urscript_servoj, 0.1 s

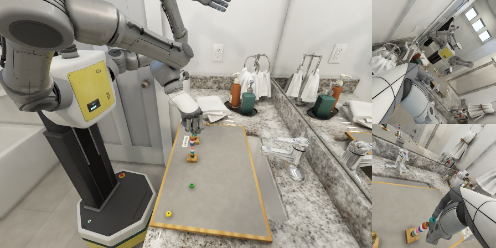R joints 123 48 -112 104 -95 75 -68, 599 -125 151, 2 -1 -100, 82 -58 2, 2, tips 18 38 122, 18 65 124, 7 47 73, -10 45 65. L joints 74 57 -2 119 68 -99 136, 608 230 552, 50 -85 -19, -77 -53 35, 104, tips 9 10 133, 25 -112 135, 7 -113 135, -11 -113 131. Torso joints 677. Base. Camera 717 -609 512, -23 80 -55, 97 26 -2
servoj([2.1472, 0.8396, -1.9608, 1.8158, -1.6616, 1.3100, -1.1795]) # right
rq_move(249) # right
set_thumb([0.018, 0.038, 0.122]) # right
set_index([0.018, 0.065, 0.124]) # right
set_middle([0.007, 0.047, 0.073]) # right
set_ring([-0.010, 0.045, 0.065]) # right
servoj([1.2910, 0.9930, -0.0385, 2.0713, 1.1838, -1.7292, 2.3806]) # left
rq_move(0) # left
set_thumb([0.009, 0.010, 0.133]) # left
set_index([0.025, -0.112, 0.135]) # left
set_middle([0.007, -0.113, 0.135]) # left
set_ring([-0.011, -0.113, 0.131]) # left
set_torso([0.677])
set_base([0.000, 0.000, 0.0000])

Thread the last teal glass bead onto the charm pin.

servoj([2.1409, 0.8240, -1.9831, 1.8221, -1.6741, 1.2870, -1.1524]) # right
rq_move(255) # right
set_thumb([0.018, 0.041, 0.121]) # right
set_index([0.019, 0.062, 0.123]) # right
servoj([1.2879, 0.9928, -0.0377, 2.0730, 1.1831, -1.7280, 2.3805]) # left
set_torso([0.678])
